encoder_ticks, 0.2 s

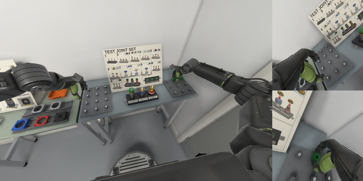R joints 76 57 -85 73 61 -51 41, 611 -433 832, -1 -1 -100, 96 -27 0, 43, tips 14 18 124, 24 76 125, 6 75 125, -10 40 66, -21 39 60. L joints 106 62 -100 128 65 -72 66, 449 210 969, 1 -1 -100, -100 8 -1, 53, tips 15 -13 124, 24 -81 126, 6 -81 125, -10 -40 66, -21 -39 59. Torso joints 364. Base. Head -10 48. Camera 100 -14 1331, 66 -12 -75, -17 -98 0
2907,2701,1083,2877,2738,1468,2516,43,14,18,124,24,76,125,6,75,125,-10,40,66,-21,39,60,3257,2757,915,3501,2791,1234,2799,53,15,-13,124,24,-81,126,6,-81,125,-10,-40,66,-21,-39,59,364,0,0,2048,1934,2595

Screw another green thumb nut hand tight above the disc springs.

2907,2701,1083,2877,2739,1468,2516,33,15,23,124,24,71,125,6,70,125,-10,40,66,-21,39,60,3257,2757,915,3501,2791,1234,2799,53,15,-13,124,24,-81,126,6,-81,125,-10,-40,66,-21,-39,59,364,0,0,2048,1934,2595
